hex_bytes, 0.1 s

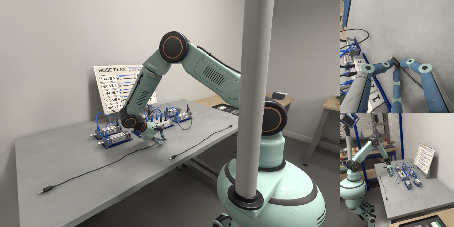R -41 454 792, 53 69 48, -51 72 -47, 19, tips 0 -18 147, 16 7 146, -15 7 146. Base. Camera 1321, 1 36 93, 100 -3 0

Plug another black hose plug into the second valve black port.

80380680B800800800DA88008008008088107F6800800800800800800
